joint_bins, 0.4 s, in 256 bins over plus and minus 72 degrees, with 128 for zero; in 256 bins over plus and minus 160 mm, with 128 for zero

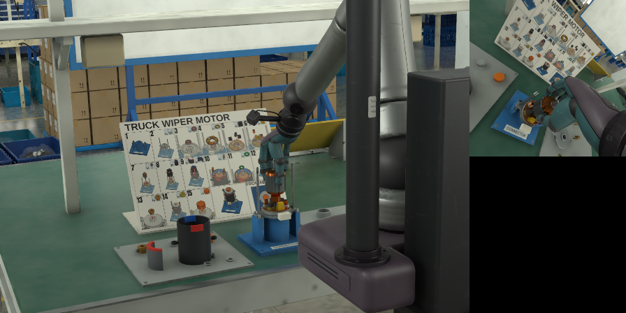R joints 19 26 24 112 -61 11 57, 562 22 161, 1 0 -100, 100 0 1, 40, tips 14 20 124, 24 73 126, 3 76 126, -13 67 121, -28 70 110. Torso joints 695. Base. Camera -1074 771 662, 90 -36 -24, -38 -93 -3

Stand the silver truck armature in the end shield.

122 129 120 129 123 124 134 65 129 129 127 128 128 128 128 128 128 128 128 128 128 128 128 128 128 128 128
